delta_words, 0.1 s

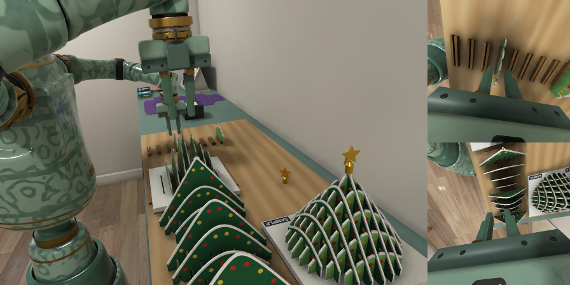R -69 134 490, -1 100 1, 96 1 28, 24. L -192 388 1099, 0 100 -1, 97 0 26, 24. Base. Camera 472, -3 38 93, 100 8 0

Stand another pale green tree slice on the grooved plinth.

R right 0 L down 10 tipaway 0 B500500500
